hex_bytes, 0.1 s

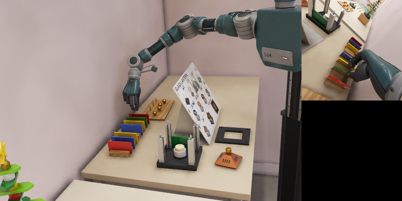R -125 594 1456, -1 100 0, -25 0 -97, 14, tips 15 32 124, 23 61 125, 7 62 126, -10 40 66, -22 39 59. Base. Camera 714, -3 36 93, 100 9 0

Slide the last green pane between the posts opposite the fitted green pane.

7FD7FB88D800800800D91800800800800800800800800800800800800800800800800800800
